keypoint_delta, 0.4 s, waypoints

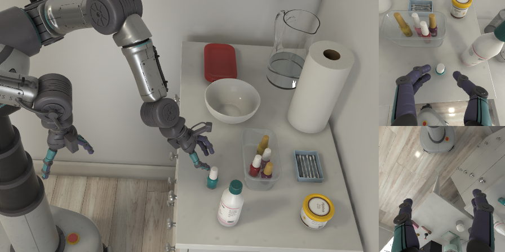R -188 705 528, 0 100 0, 71 0 70, 83, tips 0 -50 96, 8 49 97, -8 49 97. L 96 798 618, 64 76 -8, -11 0 -99, 32, tips 0 22 96, 8 -21 97, -8 -21 97. Camera 899, 5 74 67, 100 -7 0

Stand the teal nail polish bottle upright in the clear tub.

R500500500 L511524498501500506500499497t500499500i500501500m500501500
